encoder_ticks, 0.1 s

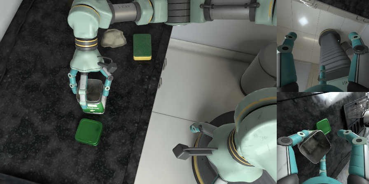R joints 46 48 -15 67 -135 109 148, 591 -428 115, 36 50 -79, 93 -18 31, 89, tips 0 -52 147, 46 26 147, -46 26 147. L joints 111 3 -84 83 -113 123 -50, 448 -66 334, 0 0 -100, 0 -100 0, 142, tips 0 82 147, 71 -41 147, -71 -41 147. Torso joints 398. Camera 625 -69 880, -20 -35 -92, -86 51 -1
2569,2598,1879,2816,509,3288,3736,89,0,-52,147,46,26,147,-46,26,147,3312,2078,1095,2989,765,3451,1481,142,0,82,147,71,-41,147,-71,-41,147,398

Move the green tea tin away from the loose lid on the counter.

2566,2602,1881,2815,512,3288,3732,72,0,-46,147,36,20,147,-36,21,147,3312,2078,1095,2989,765,3451,1481,142,0,82,147,71,-41,147,-71,-41,147,398
